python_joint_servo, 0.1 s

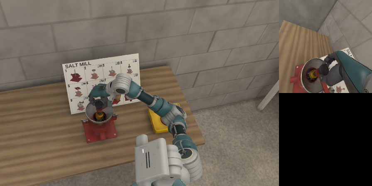R joints 55 36 -34 107 57 -91 13, 568 -103 1017, 1 0 -100, 84 54 1, 32, tips 15 22 124, 24 69 125, 6 69 125, -10 43 56, -22 42 51. Torso joints 675. Base. Camera -87 302 2153, 42 -43 -80, -61 -78 10
arm.servo_j([0.958, 0.623, -0.595, 1.869, 0.995, -1.588, 0.224])
arm.gripper.move(0.032)
arm.move_thumb(0.015, 0.022, 0.124)
arm.move_index(0.024, 0.069, 0.125)
arm.move_middle(0.006, 0.069, 0.125)
arm.move_ring(-0.010, 0.043, 0.056)
arm.move_little(-0.022, 0.042, 0.051)
torso.move(0.675)
base.move(0.000, 0.000, 0.000)

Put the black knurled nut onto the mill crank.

arm.servo_j([0.952, 0.628, -0.593, 1.874, 0.997, -1.587, 0.224])
arm.gripper.move(0.017)
arm.move_thumb(0.017, 0.039, 0.120)
arm.move_index(0.023, 0.061, 0.123)
arm.move_middle(0.007, 0.061, 0.123)
arm.move_ring(-0.011, 0.043, 0.056)
arm.move_little(-0.021, 0.041, 0.052)
